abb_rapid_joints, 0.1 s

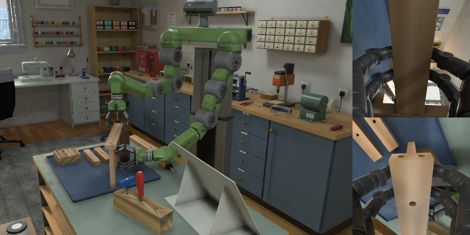R joints 3 -8 79 42 126 144 -7, 534 -208 215, 5 4 -100, -63 78 0, 42, tips 18 -28 143, 18 30 145, -18 30 145, -18 -28 145. L joints -16 27 -15 56 -74 44 -136, 645 -108 103, 65 -76 -3, 2 -2 100, 42, tips 18 30 144, 18 -28 144, -18 -29 144, -18 30 145. Torso joints 797. Base. Camera 1688 1002 747, -78 -56 -28, -58 81 2
T_ROB_R: MoveAbsJ [2.7,-7.8,78.9,42.4,126.0,143.6,-7.3], vmax, fine, tool0;
T_ROB_R: g_MoveTo 42.2;
T_ROB_R: Set_thumb [17.7,-28.0,143.5];
T_ROB_R: Set_index [18.4,30.2,144.6];
T_ROB_R: Set_middle [-18.4,30.4,145.0];
T_ROB_R: Set_ring [-18.4,-27.8,144.5];
T_ROB_L: MoveAbsJ [-16.1,27.3,-15.0,55.7,-73.9,44.4,-136.1], vmax, fine, tool0;
T_ROB_L: g_MoveTo 42.2;
T_ROB_L: Set_thumb [17.8,29.7,144.5];
T_ROB_L: Set_index [18.4,-28.5,144.4];
T_ROB_L: Set_middle [-18.4,-28.5,144.1];
T_ROB_L: Set_ring [-18.4,29.8,145.0];
Set_torso [797.0];
Set_base [0.0,0.0,0.0];

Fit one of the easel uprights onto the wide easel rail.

T_ROB_R: MoveAbsJ [2.5,-7.5,79.9,40.9,124.6,144.9,-8.1], vmax, fine, tool0;
T_ROB_R: g_MoveTo 27.6;
T_ROB_R: Set_thumb [18.8,15.0,121.5];
T_ROB_R: Set_index [18.4,-28.8,105.6];
T_ROB_R: Set_middle [-18.4,-28.6,106.0];
T_ROB_R: Set_ring [-18.4,29.2,106.5];
T_ROB_L: MoveAbsJ [-16.1,27.2,-14.9,56.0,-74.5,44.2,-135.5], vmax, fine, tool0;
T_ROB_L: g_MoveTo 27.6;
T_ROB_L: Set_thumb [18.2,-18.1,117.7];
T_ROB_L: Set_index [20.4,31.3,100.4];
T_ROB_L: Set_middle [-16.4,31.1,98.3];
T_ROB_L: Set_ring [-16.4,-31.5,100.0];
